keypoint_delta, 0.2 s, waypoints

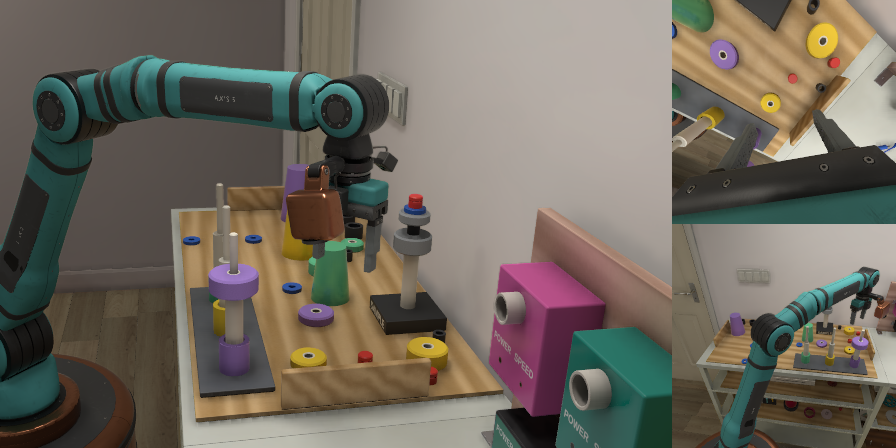R 28 418 1043, -1 100 0, 86 1 -51, 78. Base. Camera 1436, 1 33 94, 100 -4 0

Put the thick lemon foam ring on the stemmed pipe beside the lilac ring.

R558545511501500500501499500 B500500500
